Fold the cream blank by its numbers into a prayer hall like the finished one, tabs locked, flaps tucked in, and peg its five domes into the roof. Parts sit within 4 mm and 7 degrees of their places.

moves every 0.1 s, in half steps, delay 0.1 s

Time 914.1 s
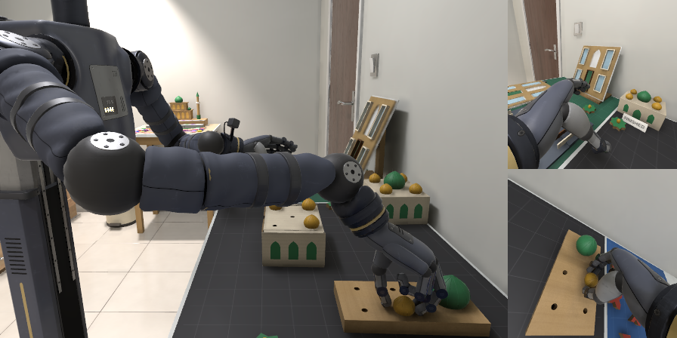C514 R556585377500600500596500471029t515524624i524567625m506570625r490540566l478540559e458526354 L523559514579558482452541422096t515520618i521386619m504385621r487385617l471387596e433555572

R500500500t500505500i500495500
Rt500505500i499500500
Rt500503499i499498499m500499500
Rt501510497i499494498m500495499r500500498l501500499
Rt502517495i499489497m500492498r500500497l501500497
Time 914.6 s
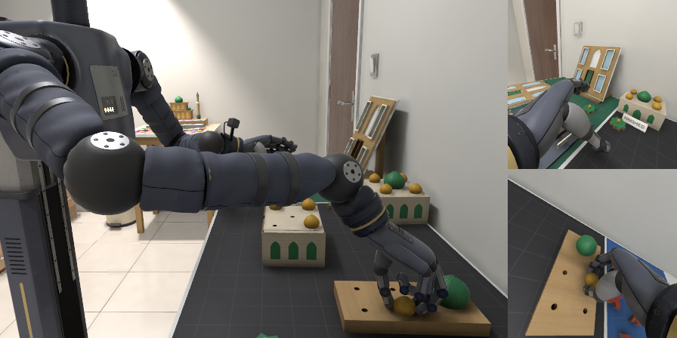C514 R556585377500600500596500471025t515528624i524565625m506571625r490540566l478540559e458526354 L523559514579558482452541422096t515520618i521386619m504385621r487385617l471387596e433555572

Rt502519494i499488497m500491497
R500496500r500500497l501500498
R500480500t502518494i498490497m499491497r500500497l501501498
R500458500l501501498
R500430500r500500497l500500498e502466484
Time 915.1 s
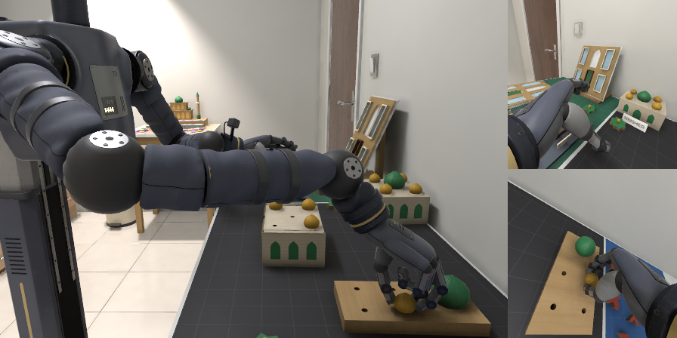C514 R556582377500600500596500471021t515530624i524563625m506569625r490540561l479540555e458525354 L523559514579558482452541422096t515520618i521386619m504385621r487385617l471387596e433555572

R496408504l500500498
R486402516r500501497l500500498
R472412532
R454438554t501518495r500501498l500501498
R440466570
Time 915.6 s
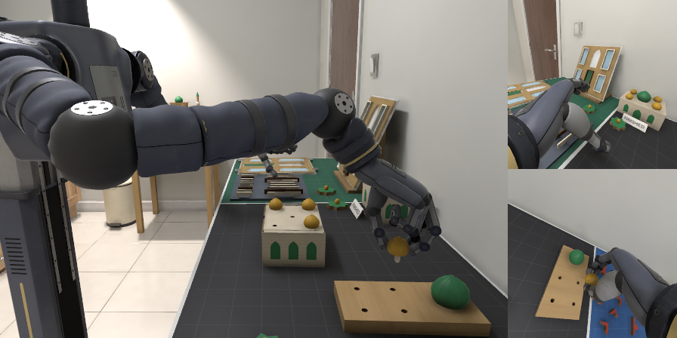C514 R552560382501600500596500471021t515530624i524563625m505569625r490541558l479540552e458517350 L523559514579558482452541422096t515520618i521386619m504385621r487385617l471387596e433555572

R434488578e494498494
R432498580r500501499
R432500580
R432502580
R432502580
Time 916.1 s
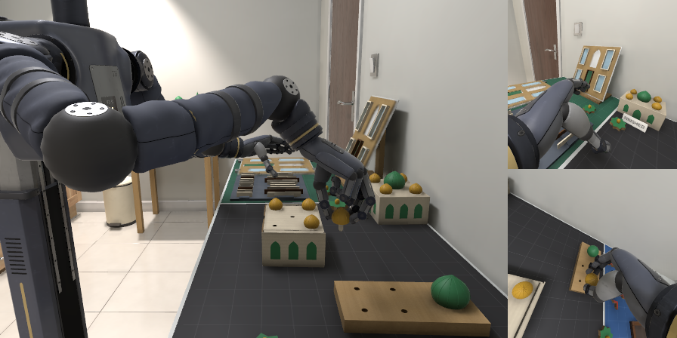C514 R534557402501600500596499470021t515530624i524563625m505569625r490542556l478541551e457517348 L523559514579558482452541422096t515520618i521386619m504385621r487385617l471387596e433555572

R432500580
R432500580
R432506578e524512532
R438518572
R448530562
